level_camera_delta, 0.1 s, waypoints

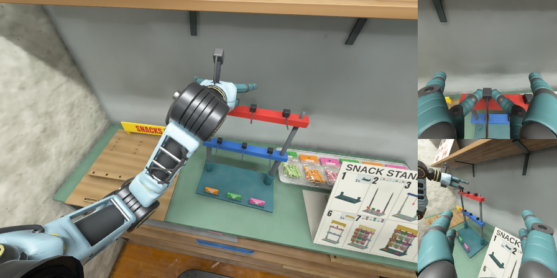R 420 280 131, -53 5 85, 85 0 53, 112, tips 19 -66 131, 19 66 131, -19 66 131, -19 -66 131. L 37 249 397, 23 39 89, 97 0 -25, 112, tips 19 75 127, 19 -75 127, -19 -14 132, -19 13 132. Base. Head 10 48. Camera 661, 0 74 67, 100 0 0

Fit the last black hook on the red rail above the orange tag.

R500500500500500500500t500501500i500500499r500500500 L500502500499500500500i500500499m500515494r500485494 B500500500 E502500
